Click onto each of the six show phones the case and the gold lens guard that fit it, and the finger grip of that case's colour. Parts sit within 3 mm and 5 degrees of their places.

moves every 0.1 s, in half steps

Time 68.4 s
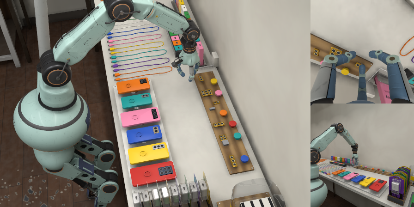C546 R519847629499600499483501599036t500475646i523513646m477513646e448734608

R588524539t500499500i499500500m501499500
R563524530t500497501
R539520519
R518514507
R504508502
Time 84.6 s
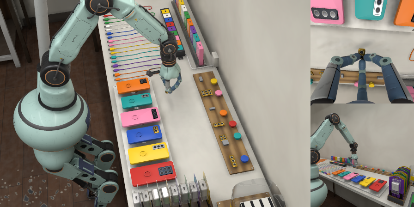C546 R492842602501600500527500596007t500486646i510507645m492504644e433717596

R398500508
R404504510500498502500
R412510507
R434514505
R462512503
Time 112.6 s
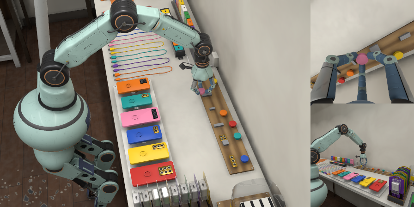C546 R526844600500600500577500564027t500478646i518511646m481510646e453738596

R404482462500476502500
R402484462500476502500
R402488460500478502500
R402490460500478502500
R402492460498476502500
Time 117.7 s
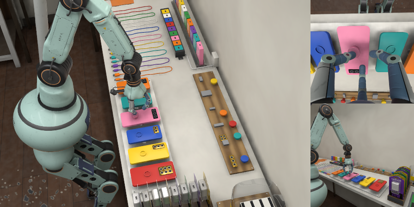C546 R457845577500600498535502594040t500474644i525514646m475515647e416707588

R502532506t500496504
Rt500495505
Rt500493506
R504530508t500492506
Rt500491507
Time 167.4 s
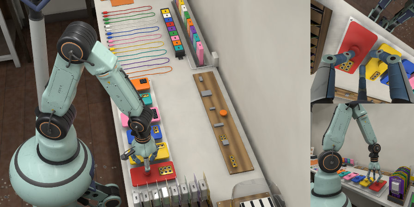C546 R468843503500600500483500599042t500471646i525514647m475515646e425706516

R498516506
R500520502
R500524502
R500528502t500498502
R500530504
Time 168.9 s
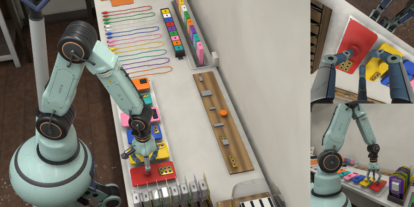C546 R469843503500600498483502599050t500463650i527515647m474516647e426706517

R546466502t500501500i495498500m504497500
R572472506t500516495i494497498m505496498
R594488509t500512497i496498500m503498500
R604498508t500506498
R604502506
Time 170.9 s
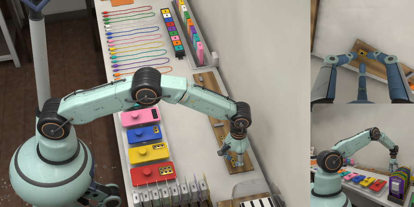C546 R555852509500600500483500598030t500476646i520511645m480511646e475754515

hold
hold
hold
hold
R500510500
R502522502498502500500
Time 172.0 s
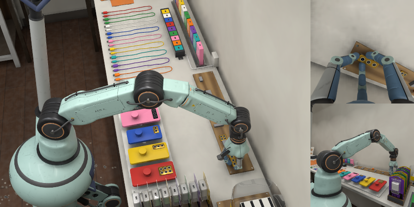C546 R555859509500600499484501599019t500484648i516509648m484509648e477758515

Rt500502497i495498496m505498496
hold
Rt500502499i496499498m504499498
Rt500501500i497500499m503499499
R500498502
R498488502
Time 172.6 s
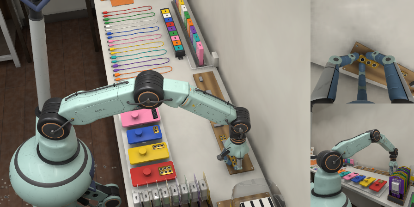C546 R555859509500600499484501599020t500483646i516509646m484508646e477758515

R494474504
R481460517
R465452529
R443460544m504500499
R428470556
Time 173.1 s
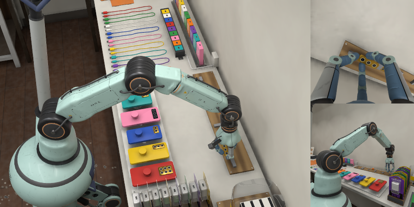C546 R545849517500600499484501599020t500483646i516509646m484509646e471745519

R420476563
R420480563t500502499i496499499m505499498
R422484563m505498498
R420486563i495498498
R420486565
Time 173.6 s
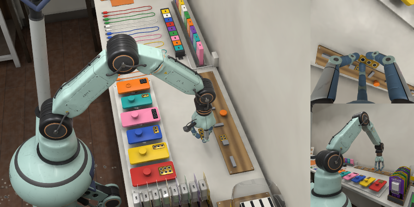C546 R523844535501600499484501599020t500484646i516509646m484509646e457727527

R420488565m505498498
R420492563i495499498
R420496563t500501500i496499499m504499499
R420498565i495499498m505498498
R420498563t500502499
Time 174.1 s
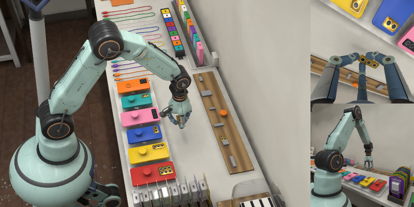C546 R501842553500600499484501599020t500483646i516509646m484509646e444718533

R420500563t500501499
R420504563
R426510561i496499499m505499498
R432512556m504499498
R451514542
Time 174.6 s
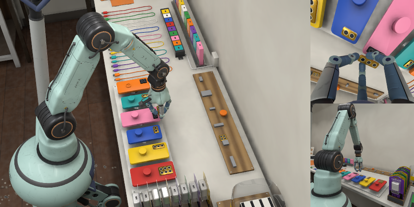C546 R481844569500600499484501599020t500483646i516509646m484509646e436713539

R469514525502500500500
R486510510
R496506502
hold
hold
hold
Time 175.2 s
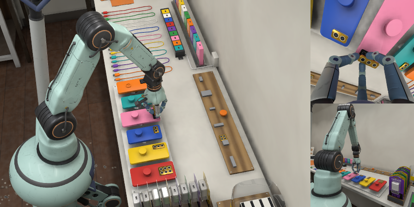C546 R478846571500600500484500599020t500483646i516509646m484509646e435714541

hold
Rt500500501
hold
hold
Rt500501499
hold
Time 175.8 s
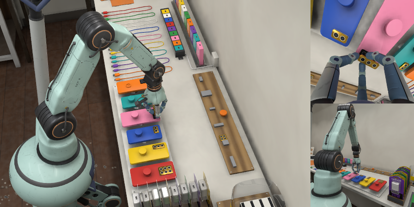C546 R478846571500600500484500599020t500483647i516509646m484509646e435714541

R494506498500498500500m504500499
R488514498500496500500
R490514498
R498512500i497499499m503499499
R502508500i499500500m501500500
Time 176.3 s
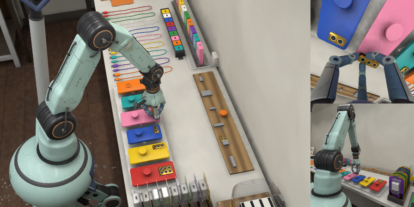C546 R477849571500600500482500598020t500483646i516509646m484510646e436714541

R500504500t500499500i501501500m499500500
Rt500496500i503502500m497502500
R500498500
R500490500
R500484504502500502500t500494500i505503500m495503500
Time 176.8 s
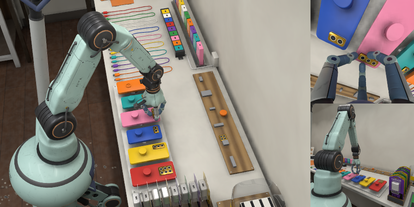C546 R477849571500600500482500598027t500479646i519511646m481511646e436714541

R497486524506500502500t500489500i508505500m492505500
R494492544512500502500m492504500
R490496554516500503500i505503500
R490500552516500503500
R493508532510500502500t500499501
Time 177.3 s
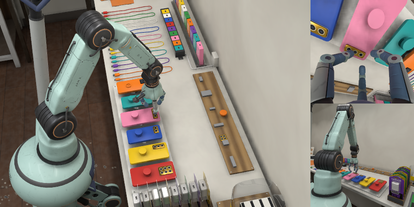C546 R475847582498599510482490598047t500469646i527516646m473516646e435714543

R498516510
R500520502
R500524500
R500528502
R500532506
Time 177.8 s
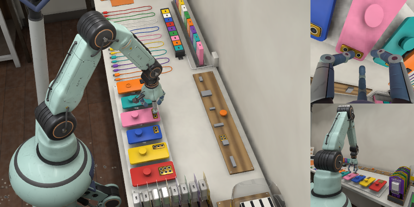C546 R475849582499599510482490598046t500472644i528516646m472516646e437715544

Rt500495503
R498530508t500493505
Rt500492505
Rt500491506
Rt500490506
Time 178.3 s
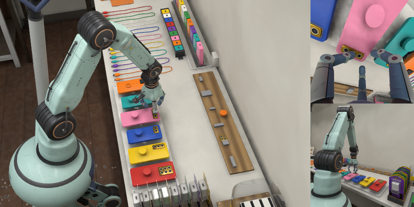C546 R475849582499600509483491598045t500473643i528516646m472516646e437716544

Rt500489507
R498526510t500485507i502501500m498501500
R500510508t500484507
R506492504508496504500t500483506
R526476491506488502500t500483504
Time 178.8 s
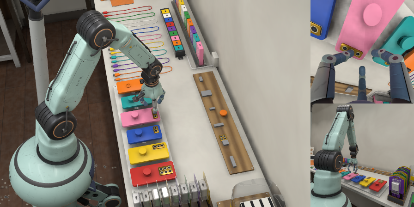C546 R475847583498600509481490598053t500465649i529517646m471517646e436715544

R547464474504482500500t500491502i498499500m502499500
R565470464500474500500t500508498
R577486461498466500500t500512496
R583498459496462498500t500510496
R585500457496460498500t500505498
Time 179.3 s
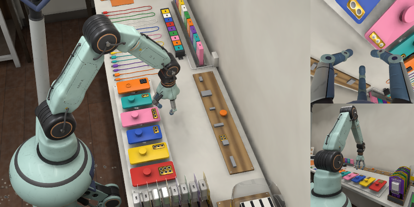C546 R493842574496600508456491589049t500467647i528516646m472516646e441717539

R583502457496462496500
R581504459496464496500
R583506459496462496500
R583510459496462496500
R583512457496462496500
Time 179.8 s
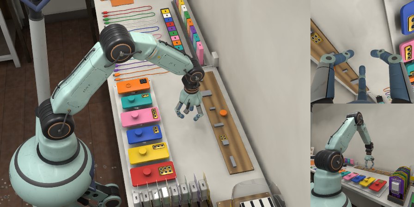C546 R516843562496600503427494568047t500468647i527516646m473516646e453726537

R581514459496462496500
R581516457498462494500
R581518459498464494500
R583522457498468496500
R581528459498474496500
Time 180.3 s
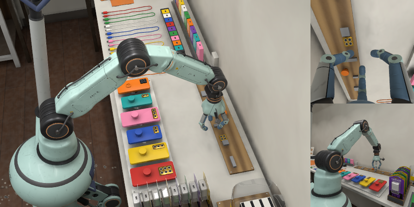C546 R538848550498600500408498540047t500468647i527516646m473516646e466740534

R561528470500484496500
R535522483
R516512491
R506506498
hold
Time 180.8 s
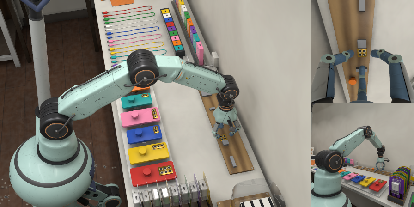C546 R548853545500600500406500533047t500468647i527516646m473516646e472749532

R500502500
R498502500
hold
hold
hold
R500508500
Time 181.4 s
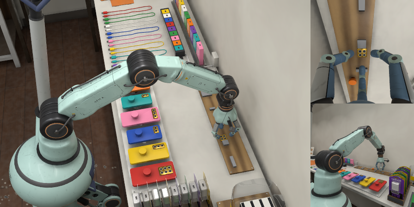C546 R548853545500600500406500533047t500468647i527516646m473516646e472749532

R500518498
R500526498
R500528498
R500522500
R500514500
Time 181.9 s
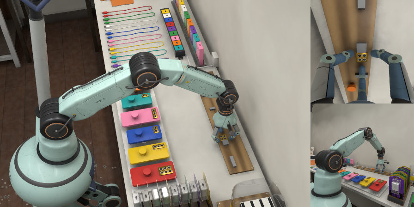C546 R548859545500600500406500533047t500468647i527516646m473516646e473752533

R500510500
R500506500
hold
R500506500
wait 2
R500502500
R500498500t500503500i497498500m503498500
Rt500504499i496497499m504498499
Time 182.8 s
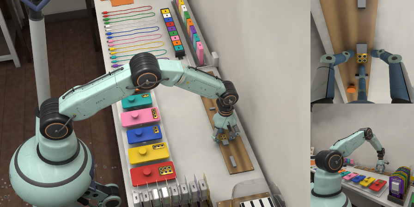C546 R548860545500600500406500533046t500469647i527516646m473515646e473752533

Rt500506498i494496498m506496498
Rt500505498i494497498m506497498
Rt500509501i493496501m507496501
Rt500508502i493496502m507496502
Rt500509501i492496501m507496501
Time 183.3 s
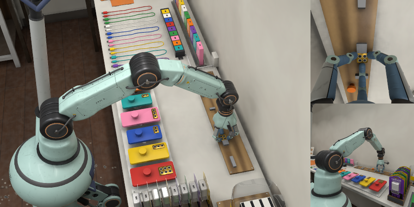C546 R548859545500600500406500533026t500480647i519511646m482511646e473752533

Rt500502499i496498499m503498499
Rt500505497i492495496m507496496
Rt500505498m507496497
hold
hold
hold
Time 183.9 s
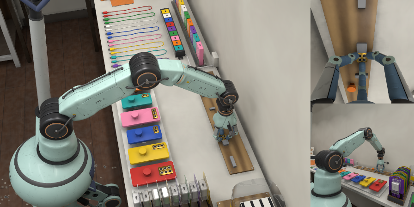C546 R548859545500600500406500533022t500482647i517510647m484509647e473752533

R500500500
R500496500
R500490500
R500484500
R500482500
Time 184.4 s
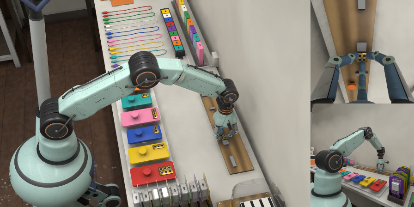C546 R548857545500600500406500533022t500482647i517510647m484509647e473751533

R500482500
R500486500
R500492500
R500496500
hold
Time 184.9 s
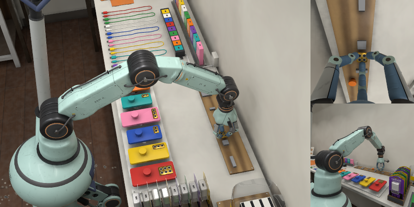C546 R548854545500600500406500533022t500482647i517510647m484509647e472749532

hold
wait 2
R492492506
R483482517
R465476535
R448476550
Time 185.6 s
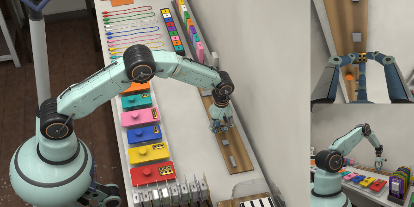C546 R542850550500600500406500533022t500482647i517510647m484509647e469745534

R434476562
R428478570
R424482573
R424484573
R424484573
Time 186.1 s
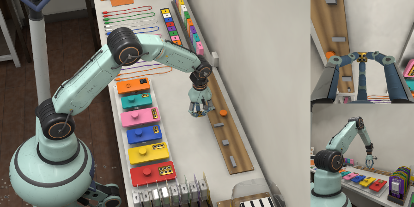C546 R522845570500600500406500533022t500482647i517510647m484509647e457732542

R426486573
R426490573
R424490575
R424492573
R426494573
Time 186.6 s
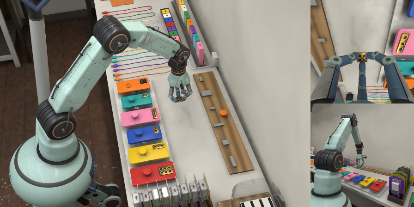C546 R502842590500600500406500533022t500482647i517510647m484509647e447725549

R424496575
R424496575
R424498575
R424500573
R424504573500500500500
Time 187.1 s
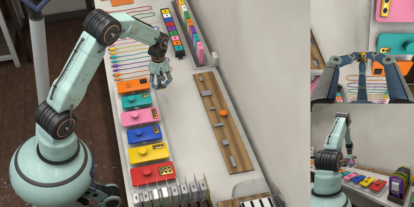C546 R481841611500600500406500533022t500482647i517510647m484509647e438723558

R424506573
R428508570
R434510564
R452514546
R471514529
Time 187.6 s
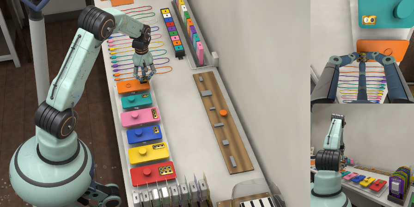C546 R464844627500600499406501533022t500482647i517510647m484509647e432725567

R488510514
R498506504
hold
hold
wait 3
R496506500
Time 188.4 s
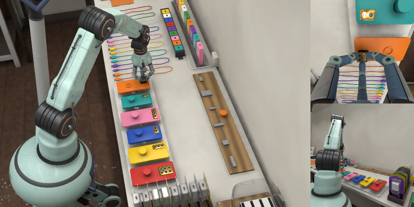C546 R463845628500600500406500533022t500482647i517510647m484509647e432726569

R492512498502502500500
R494514500
R498512500500500500500
R500508500t500502498i496498498m503498498
R500504500t500495499i503501499m496502499
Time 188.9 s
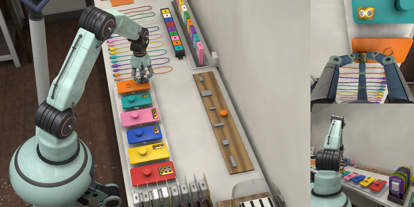C546 R462848628500600500406500534022t500482647i517510647m484509647e432727570

Rt500491500i507504500m492505500
R500498500t500490500i508505500m492505500
R500490500t500494500
R498484500500500502500t500495500i505503500m495503500
R486488506502500506500t500496500i504502500
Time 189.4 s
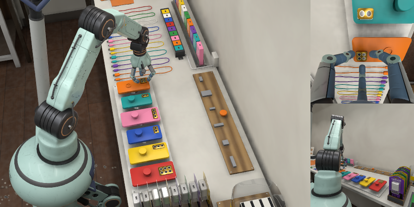C546 R462847628500600500406499534042t500471646i525515646m475514646e432726569

R476496513504500512500
R470502515505500516500
R470506513505500516500
R482510509
R494516504
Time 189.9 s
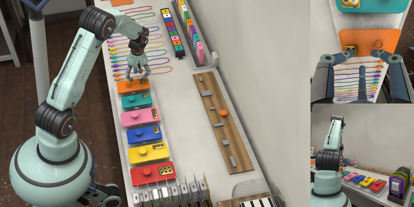C546 R455847631489599504407488534048t500468646i528516646m473516646e432727570

R498520500
R498524500
R498530500t500498502
R496532500500500504500
R494532502t500495504
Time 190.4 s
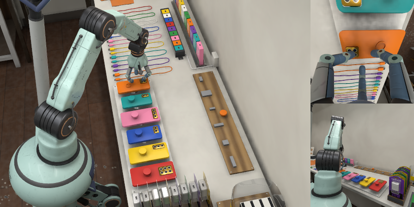C546 R456849631491600504406490534045t500472644i528516646m473516646e433728571

hold
Rt500493505
Rt500492505
Rt500491506
Rt500490506
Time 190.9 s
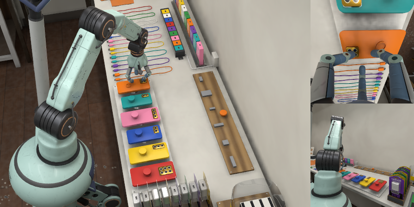C546 R456849631492600504406491534045t500472644i528516646m473516646e432728571

R492530502t500487506i502501500m497501500
R494516502t500485505
R498498498t500484505m498501500
R518478489502504506500t500485504
R539462477502510504500t500498501i497498500m504498500
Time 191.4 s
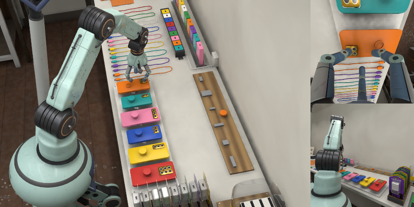C546 R457846630490599504407490535057t500459650i530517646m470517646e432726569

R565464464500516502500t500514496i495497499m505497499
R581480455498522500500t500522493i488493496m512494496
R590490451498526498500t500505498i499499500m501500500
R590492449498526496500
R588494449498526496500
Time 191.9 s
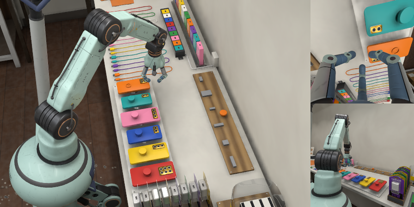C546 R478840618492600505416490553040t500472646i524514646m476514646e439725561

R590498449498528496500
R590500451498526496500
R590502451496526496500
R590504451496526496500
R590506451498526496500
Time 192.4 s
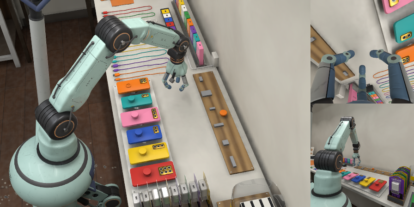C546 R503840604496600504432494573044t500470647i526515646m474515646e449730556

R590508451498526496500
R590508451496528496500
R590510451496528496500
R590514451496526496500
R588516453496524498500
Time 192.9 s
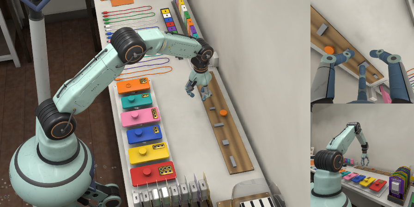C546 R528843590499600502453498588044t500470647i526515646m474515646e460741552

R588516451496524498500
R584520453498518498500
R577522459498512498500
R555522472
R533520483500502498500
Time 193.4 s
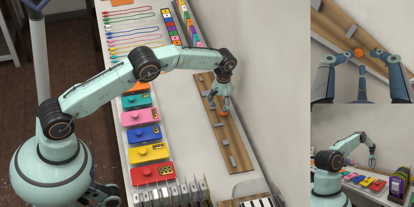C546 R549849579499600500466500594044t500470647i526515646m474515646e472760549

R516512491
R504506498
R500502500
hold
hold
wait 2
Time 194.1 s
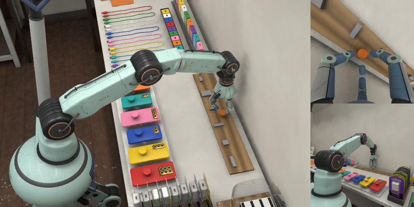C546 R551850577500600500466500594044t500470647i526515646m474515646e473762548

R500512502
R500524504
R500528504
R500528502t500501500
R500520500t500504499i496498499m504498499
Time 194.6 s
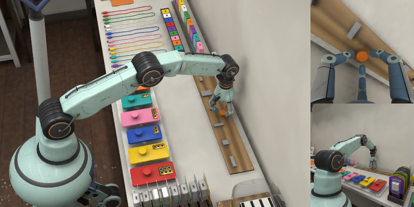C546 R551856578500600500466500594044t500470647i526515646m474515646e474765549

R500514500t500503500i498499500m502499500
R500508500t500503499i496498499m503498499
Rt500499501i501501501m499500501
Rt500503499i497498499m503498499
Rt500504501i497499501m502499501
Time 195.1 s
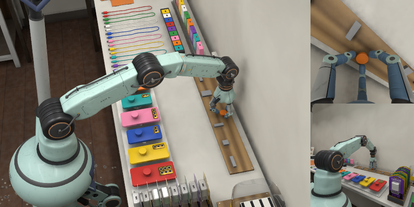C546 R551858578500600500466500594036t500474646i522513646m478513646e474766549

Rt500511500i491495500m509495500
Rt500505501i496498501m504498501
Rt500502498i496497498m504498498
Rt500504497i493495496m506497497
R500500500t500503497i495496496m504498497
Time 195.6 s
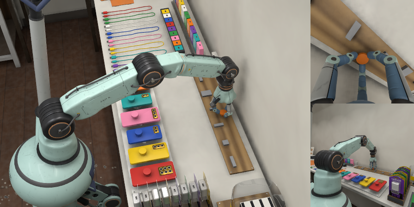C546 R551858578500600500466500594027t500479646i519511646m481511646e474766549

R498488500i496497497m503498498
R492472502i496497498
R472458511
R453454520500502498500m503499499
R427462529500506500500
